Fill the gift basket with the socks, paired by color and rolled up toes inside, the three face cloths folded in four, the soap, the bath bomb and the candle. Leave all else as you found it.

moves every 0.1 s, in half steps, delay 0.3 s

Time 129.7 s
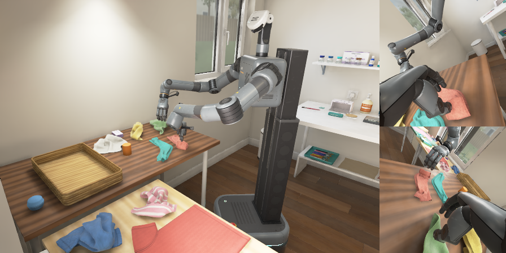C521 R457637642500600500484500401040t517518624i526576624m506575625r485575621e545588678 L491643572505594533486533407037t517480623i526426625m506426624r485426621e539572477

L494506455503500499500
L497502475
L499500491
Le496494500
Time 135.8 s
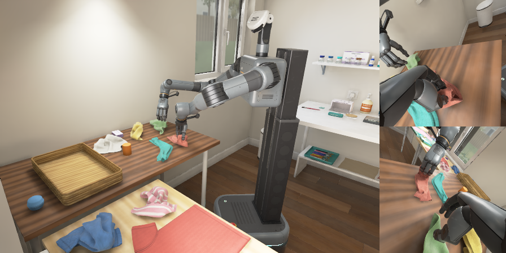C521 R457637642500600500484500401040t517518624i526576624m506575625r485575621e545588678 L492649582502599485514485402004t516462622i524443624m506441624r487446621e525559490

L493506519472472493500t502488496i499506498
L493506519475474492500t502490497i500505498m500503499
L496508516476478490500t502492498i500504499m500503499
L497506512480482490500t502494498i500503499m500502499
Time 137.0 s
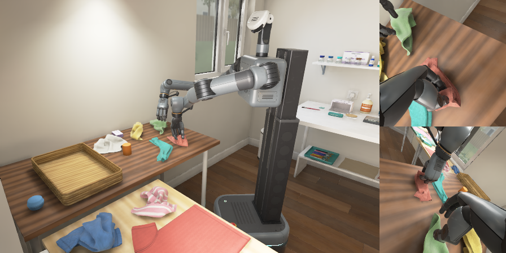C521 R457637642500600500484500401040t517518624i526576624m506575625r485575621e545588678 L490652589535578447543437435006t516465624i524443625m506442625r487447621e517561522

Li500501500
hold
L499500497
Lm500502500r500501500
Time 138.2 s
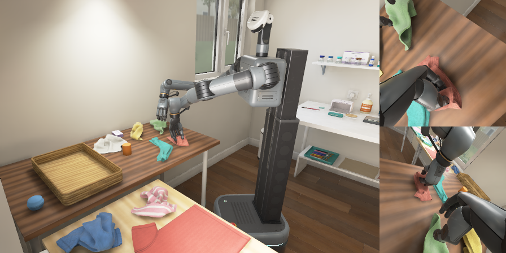C521 R457637642500600500484500401040t517518624i526576624m506575625r485575621e545588678 L488654591540575448546434441010t516467624i525441625m506441625r486443621e518564530

L494498509530500523500r500496500
L495498507530500523500t500505500i500495500m500495500r500495500
L496498505530500523500t500502500i500498500m500498500r500498500
L496496505530500523500t500505500i500496500m500495500r500496500
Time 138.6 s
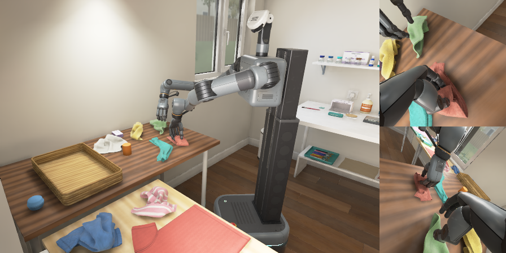C521 R457637642500600500484500401040t517518624i526576624m506575625r485575621e545588678 L486654593527590465555456429018t516470624i525436625m506436625r486435621e518562518

L496494505530500523500t500501500i500499500m500499500r500499500
L497492501530500523500t501505500i500496500m500495500r500496500
L499490497528500522500t501500500i500499500m500499500r500500499
L501486496528500522500t500504500i500496500m500496500r500496500
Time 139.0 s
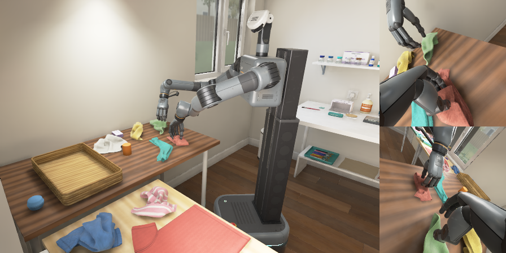C521 R457637642500600500484500401040t517518624i526576624m506575625r485575621e545588678 L485653596508599489561486422027t516475623i525431625m506431625r485431621e522567503

L501480496526500521500t500501500i500500499m500501500r500499500
L506472491524500520500t500505500i500496500m500496500r500495500
L511464483523500518500t500501500i500499500m500499500r500499500
L522468466523500518500t500505500i500495500m500494500r500495500
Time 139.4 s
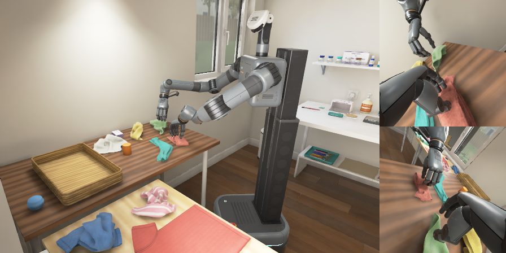C521 R457637642500600500484500401040t517518624i526576624m506575625r485575621e545588678 L485651596494600507561509421032t517477623i526429625m506428625r485429621e529574494

L534476451523500518500t500501500i500499500m500499500r500499500e588540436
L542490443519498516500t500506500i501495500m500495500r500495500e594536441
L542502443513498511500e594532451
L530506458508500507500
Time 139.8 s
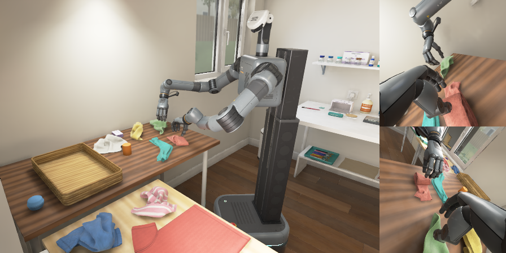C521 R457637642500600500484500401040t517518624i526576624m506575625r485575621e545588678 L488643592481595525558531425039t517481623i526426624m506425625r485425621e542583483

L512504481
Li500499500r500499500
hold
hold
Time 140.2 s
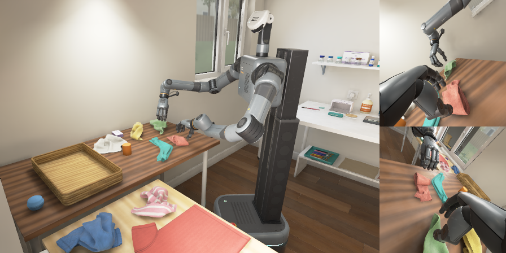C521 R457637641500600500484500401040t517518624i526576624m506575625r485575621e545588678 L495643582474591533555542428047t517485623i526422625m506421625r485421621e560590472

hold
L489488479497512497500t500499500i500501500r500501500
L478478459493522495500i500500501
L469472447491526494500t500495500i500502500m500502500
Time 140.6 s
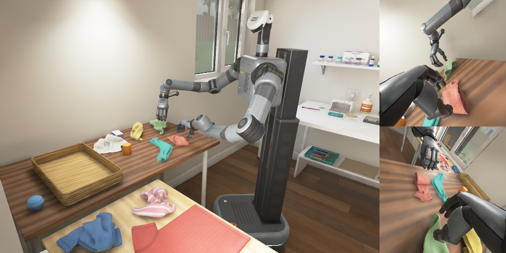C521 R457637642500600500484500401040t517518624i526576624m506575625r485575621e545588678 L495643582474591533556542428048t517486623i526421625m506421625r485421621e561590472

L471474448490526494500t500498500r500501500
L473472449490526494500t500495500i500503500r500501500
L471472448491528494500t500499500i500501500r500502500
L454478441489528496500t500501500m500501500
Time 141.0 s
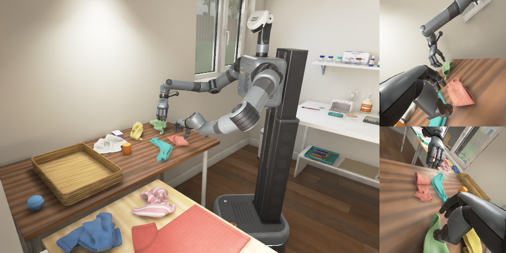C521 R457637642500600500484500401040t517518624i526576624m506575625r485575621e545588678 L491639574482593532545537419045t517483624i526422625m506422625r485422621e552575467

L438488435489530496500t500501500i500501500
L429492433486532497500m500501500r500501500e449438542
L429492433486532497500r500501500e455462543
L433492435486530497500t500499500m500501500e457476550
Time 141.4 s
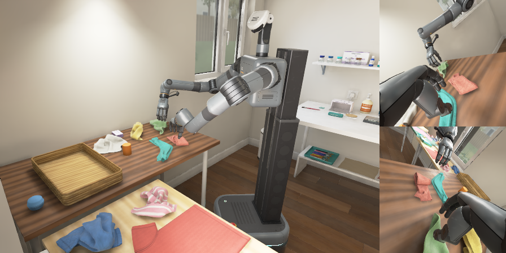C521 R457637642500600500484500401040t517518624i526576624m506575625r485575621e545588678 L483634561491596528528529409042t517482624i526424625m506423625r485423621e541550468

L440492440488528497500e462488547
L463494464492518499500e477498530
hold
hold
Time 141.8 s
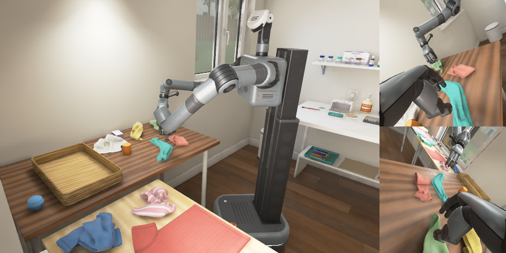C521 R457637642500600500484500401040t517518624i526576624m506575625r485575621e545588678 L467632545499598519504519402041t517482624i526425625m506425625r485424621e529540480

hold
L501500498
hold
R500498500 L498506499
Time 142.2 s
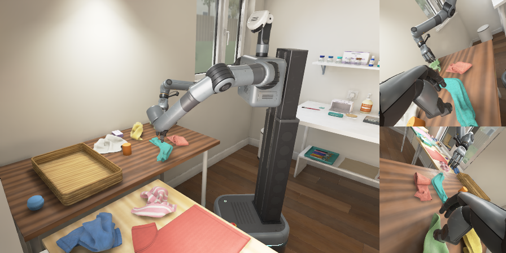C521 R457637642500600500484500401040t517518624i526576624m506575625r485575621e545588678 L465632543500598517501517402040t517482624i526425625m506425625r485424621e528541481

Re498506506 L500514500e500516500
Re497514507 L502522501e500524500
Re497522507 L502528501e500530500
Re497524507 L497530501e500534500
